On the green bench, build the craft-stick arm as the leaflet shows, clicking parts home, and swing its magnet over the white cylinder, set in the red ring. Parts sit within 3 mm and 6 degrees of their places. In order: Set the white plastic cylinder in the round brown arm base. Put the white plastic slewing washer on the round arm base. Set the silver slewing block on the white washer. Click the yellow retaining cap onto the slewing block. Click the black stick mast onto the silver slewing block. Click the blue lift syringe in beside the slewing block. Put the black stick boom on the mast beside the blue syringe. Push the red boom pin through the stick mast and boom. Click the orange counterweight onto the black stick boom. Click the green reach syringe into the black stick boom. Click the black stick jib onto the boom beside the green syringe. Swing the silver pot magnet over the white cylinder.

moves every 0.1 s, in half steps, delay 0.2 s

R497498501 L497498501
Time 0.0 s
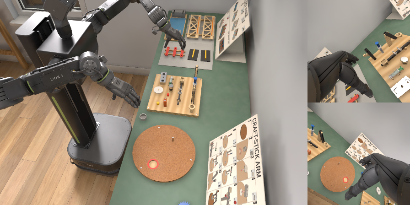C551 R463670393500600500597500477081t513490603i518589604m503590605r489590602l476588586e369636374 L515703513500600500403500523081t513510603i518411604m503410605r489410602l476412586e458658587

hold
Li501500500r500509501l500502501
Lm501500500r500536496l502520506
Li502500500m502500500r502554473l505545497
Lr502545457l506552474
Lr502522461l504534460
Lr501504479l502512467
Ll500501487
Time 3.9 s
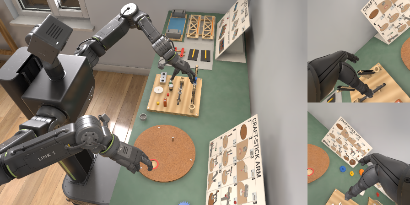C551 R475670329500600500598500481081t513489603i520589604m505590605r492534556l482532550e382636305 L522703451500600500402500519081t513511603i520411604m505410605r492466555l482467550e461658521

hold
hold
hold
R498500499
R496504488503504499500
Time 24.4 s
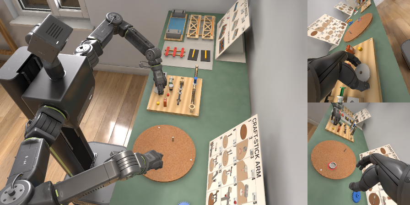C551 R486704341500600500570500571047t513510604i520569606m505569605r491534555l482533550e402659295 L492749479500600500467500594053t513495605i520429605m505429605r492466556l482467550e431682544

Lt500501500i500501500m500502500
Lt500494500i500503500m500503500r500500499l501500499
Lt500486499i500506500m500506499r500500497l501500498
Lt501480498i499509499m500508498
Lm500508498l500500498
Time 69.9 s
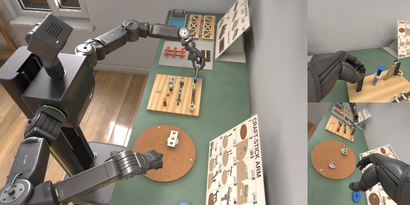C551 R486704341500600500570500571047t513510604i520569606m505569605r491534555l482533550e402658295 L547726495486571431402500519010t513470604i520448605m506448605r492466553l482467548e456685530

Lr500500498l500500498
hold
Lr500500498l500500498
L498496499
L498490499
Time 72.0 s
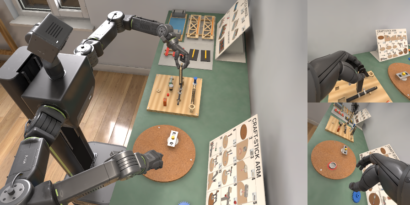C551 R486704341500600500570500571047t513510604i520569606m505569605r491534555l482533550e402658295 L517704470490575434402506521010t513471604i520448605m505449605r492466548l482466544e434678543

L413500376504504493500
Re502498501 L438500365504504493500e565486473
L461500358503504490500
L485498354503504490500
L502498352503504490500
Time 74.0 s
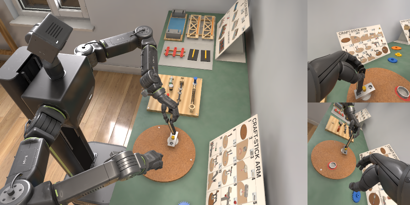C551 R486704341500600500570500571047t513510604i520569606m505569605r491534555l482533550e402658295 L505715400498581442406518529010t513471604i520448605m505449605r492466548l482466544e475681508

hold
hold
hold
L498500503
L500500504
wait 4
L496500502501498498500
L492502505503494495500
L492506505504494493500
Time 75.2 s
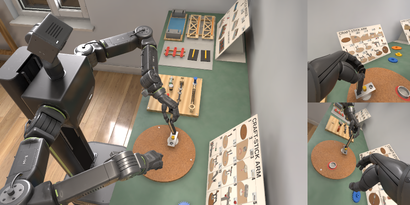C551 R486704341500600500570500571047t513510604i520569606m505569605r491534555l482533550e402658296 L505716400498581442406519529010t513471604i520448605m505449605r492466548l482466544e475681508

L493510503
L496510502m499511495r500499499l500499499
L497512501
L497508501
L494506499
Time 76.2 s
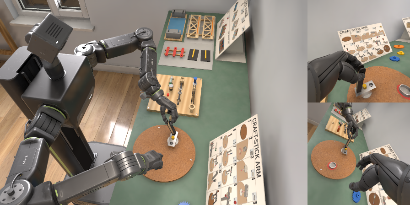C551 R486704341500600500570500571047t513510604i520569606m505569605r491534555l482533550e402658296 L505718400500582442405519526010t513471604i520448605m504449605r492465547l482465543e475683508

L513498510492500514500
L514498511492500514500
L514498511492500514500
L514498511493500512500
L514500511493500512500
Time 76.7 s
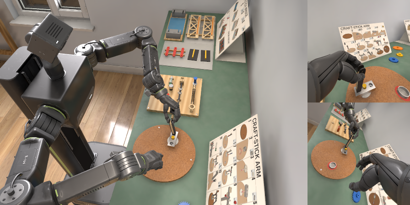C551 R486704341500600500570500571047t513510604i520569606m505569605r491534555l482533550e402658296 L507718402493578438404512526010t513471604i520449605m504449605r492465547l482465543e474682510

L513500510493500512500
L513500510494500515500
L513500510492498514500t501482493m500510495r499499500
L511504509
L508506507
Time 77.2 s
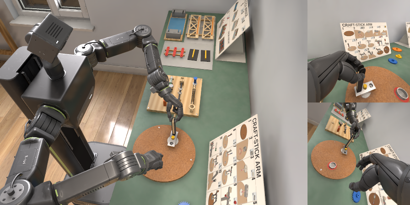C551 R486704341500600500570500571047t513510604i520569606m505569605r491534555l482533550e402658296 L510718403486574434403504525010t512471604i520449605m504449605r492465547l482465543e473681511

L501508505499500502500
L500510504
L498510503
L499510502
L499508502
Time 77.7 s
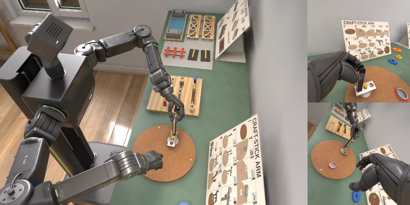C551 R486704341500600500570500571047t513510604i520569606m505569605r491534555l482533550e402658296 L511720404485573433403502525010t512471604i520449605m505449605r491464547l482465543e473682512

hold
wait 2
L499504502t502478491i498511496m500512494
L499508502t504467483i497517493m499518490
L499512502t505464480i496519492m499519489
L497514501t505464479m498519489
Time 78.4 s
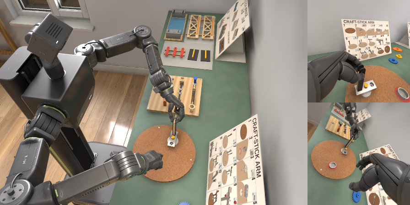C551 R486704341500600500570500571047t513510604i520569606m505569605r491534555l482533550e402658296 L511721404485573433403502525009t512471604i520449605m505449605r491464547l482465543e473683512

L497516501
L497518501t504464479i502519492
L500522500
L500522500t501464479i503520491
L500522500
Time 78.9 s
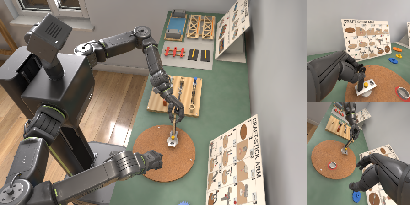C551 R486704341500600500570500571047t513510604i520569606m505569605r491534555l482533550e402657296 L511722404485573433403503525008t515470604i513449604m504450604r491464547l482465543e472684512

L498510499
L497502501t499464479
L497494501t498464479i499519492m499517491
L497486501
L497482501
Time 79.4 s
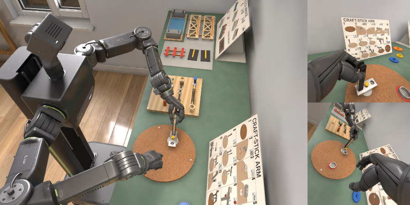C551 R486704341500600500570500571047t513510604i520569606m505569605r491534555l482533550e402658296 L511724404485573433403503525008t516470604i518449605m505450604r491464547l482465543e473685511

L497482501
hold
Lt500464479i498517492m496519489
hold
hold
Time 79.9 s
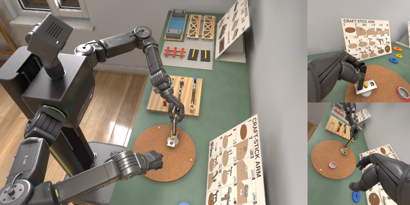C551 R486704341500600500570500571047t513510604i520569606m505569605r491534555l482533550e402658296 L511721404485573433403502525008t514471604i519450605m508450604r491464547l482465543e473683512

Lt500464479i500519491
hold
L497502501t501462476i499520490m498520488
L497506501t502460475i494513494
L499510502t503459474i494512495
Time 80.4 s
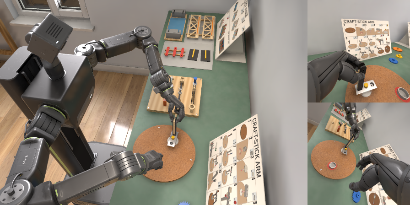C551 R486704341500600500570500571047t513510604i520569606m505569605r491534555l482533550e402658296 L511721404485573433403502525008t512472605i524452604m506450604r491464547l482465543e473683512

L499512502t504460475i497516493
L499512502
L497514501
L497516501t505460475i494514494
L498518499
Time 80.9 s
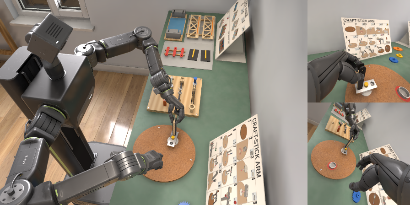C551 R486704341500600500570500571047t513510604i520569606m505569605r491534555l482533550e402657296 L511723405485573433403502525008t511471604i524451605m505450604r491464547l482465543e472684512

L498518499
Li496517492
L498512499
L498506499t507460474i496520491m499519489e503496495
L497500498
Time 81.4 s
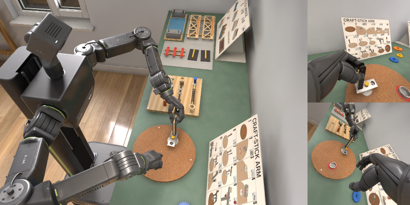C551 R486704341500600500570500571047t513510604i520569606m505569605r491534555l482533550e402657296 L511724405485573433403503525008t512471604i521450605m505450604r491463547l482465542e472685511

L497494498
L496488500
L497484501
L497484501
Lt504461474i498521489
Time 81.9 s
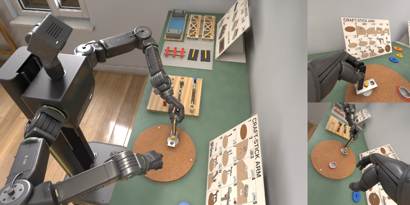C551 R486704341500600500570500571047t513510604i520569606m505569605r491534555l482533550e402658296 L511723404485573433403502525008t514470604i518449605m504450605r491464547l482465543e473684511

hold
L498488503
hold
hold
L496498502
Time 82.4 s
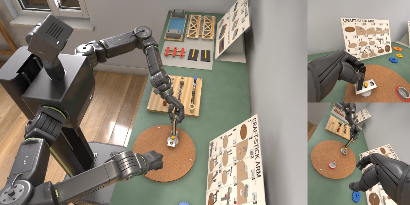C551 R486704341500600500570500571047t513510604i520569606m505569605r491534555l482533550e402658295 L511722404485573433403502525008t512470604i520449605m504449605r491464547l482465543e473683511

hold
hold
hold
hold
L497498501i497520491m500520488
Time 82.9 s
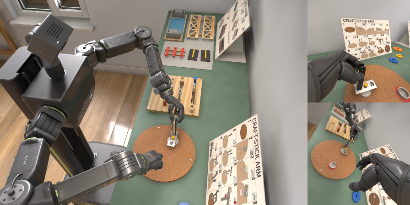C551 R486704341500600500570500571047t513510604i520569606m505569605r491534555l482533550e402658295 L511722404485573433403502525008t511470604i520450605m504449605r491464547l482465543e473683511

hold
hold
Lt507461475i500521490
hold
hold
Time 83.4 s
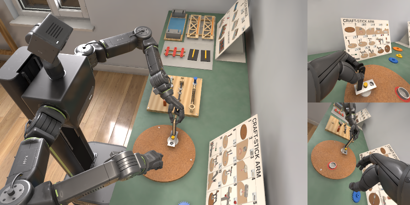C551 R486704341500600500570500571047t513510604i520569606m505569605r491534555l482533550e402658295 L511722404485573433403503525008t511470604i516449605m504449605r491464547l482465543e473684511

hold
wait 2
Lt502476489i499512495m500512494
Lt500498500i500501500m500501500
Lt500501500i500499500m500499500
Lt500501500i500498500m500498500
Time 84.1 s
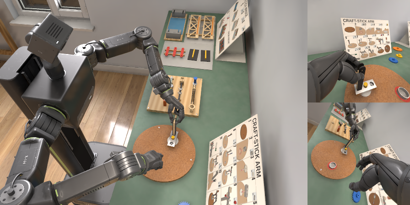C551 R486704341500600500570500571047t513510604i520569606m505569605r491534555l482533550e402658296 L511722404485573433403502525009t511471604i518449605m503449605r491464547l482465543e473684511

Lt500501499i500498500m500498500
Lt500501499i500497500m500498500
Lt501509500i500492500m500493500r500500501l500500501
Lt501513500i501487500m501488500r500502505l500502504
Li501490500r500501503l500501503
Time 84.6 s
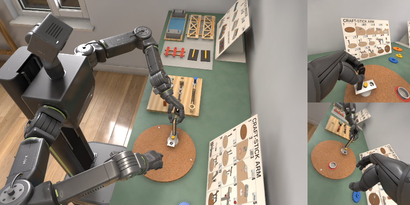C551 R486704341500600500570500571047t513510604i520569606m505569605r491534555l482533550e402658296 L511722404485573433403502525016t511474604i518446605m504446605r491464547l482465543e473683511

Lt501506500i501495500m501495500r501502505l501501505
Lm501499500r501501505
Lr501501505l501501503
L500494504l500501502
L503484514r500500504l500500501
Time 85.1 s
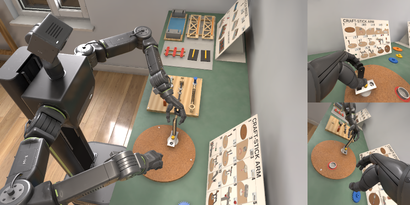C551 R486704341500600500570500571047t513510604i520569606m505569605r491534555l482533550e402658296 L511722404485573433403503525038t512486604i520435605m505435605r492466553l482467548e473683511

L506470525l500500501
L507460535r499500500
L509456547503502499500
L518462564508504498500
L530470583517506494500r500500499
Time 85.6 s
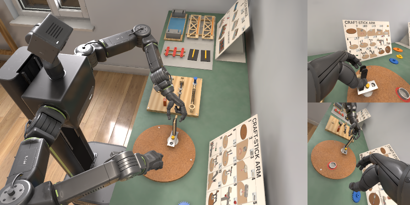C551 R486704341500600500570500571047t513510604i520569606m505569605r491534555l482533550e402658296 L512718407485573433403502525038t512486604i520435605m505435605r492467557l482467550e471680515

L543480603527506490500
L552490620535508488500e465464540
L557496627540510487500
L557500630543512486500
L558502633543512486500
